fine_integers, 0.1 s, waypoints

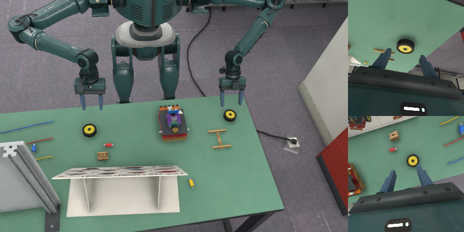R 444 -273 157, 32 -4 -95, -10 -100 0, 55. L 421 337 64, 54 1 -84, -1 100 0, 75. Base. Camera 1193 -172 1194, -53 17 -83, 17 98 9
44378,-27305,15715,30752,-1510,5098,5481,42084,33677,6391,-135,25714,69,7527,0,0,0

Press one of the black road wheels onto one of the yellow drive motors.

44386,-27292,15721,30830,-1369,5061,5481,43382,33568,4666,-152,25721,67,7527,5,-5,-1
